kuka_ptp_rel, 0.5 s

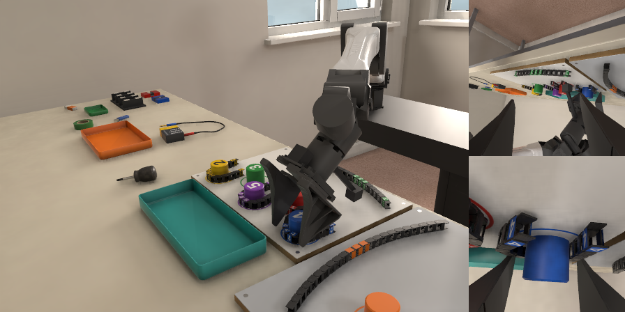R joints 35 72 35 30 117 27, 627 31 17, 76 -1 -66, 3 100 1, 72. L joints 22 -40 158 11 69 2, 265 148 107, 53 -61 -59, 60 76 -25, 75. Camera 982 477 392, -46 -80 -39, -85 52 -6

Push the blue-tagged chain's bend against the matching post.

R: PTP_REL {A1 1.00, A2 -5.34, A3 8.48, A4 1.26, A5 -1.24, A6 1.98}
R: GRIP(71.4)
